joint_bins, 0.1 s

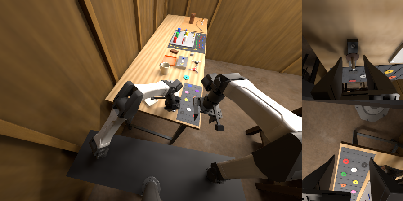R joints 17 4 98 79 91 18, 289 -218 169, -1 -3 -100, 2 100 -3, 75. L joints 42 48 68 47 72 -48, 425 -54 21, 1 -42 -91, 100 -5 3, 46. Camera 25 13 675, 56 10 -82, 18 -98 0

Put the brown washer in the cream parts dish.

128 128 128 128 128 128 255 128 128 129 127 128 128 158
